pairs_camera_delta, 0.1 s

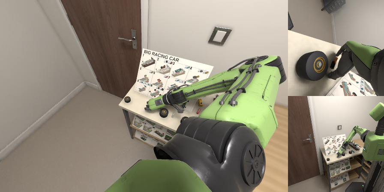R 50 70 703, -19 16 97, -94 26 -22, 48, tips 17 2 124, 15 88 126, 6 44 74, -10 40 66. Base. Head -38 52. Camera 613, 0 -61 -79

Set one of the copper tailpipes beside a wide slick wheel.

position x=+0 y=-9 z=-10 rotation rx=-0.1 ry=-0.2 rz=+0.2 grip=-1 thumb thumb_x=+1 thumb_y=+1 thumb_z=+0 index index_x=+0 index_y=+0 index_z=+0 middle middle_x=+0 middle_y=+0 middle_z=-1 ring ring_x=+0 ring_y=+0 ring_z=+0 | base forward=+0 left=+0 turn_left=+0.0
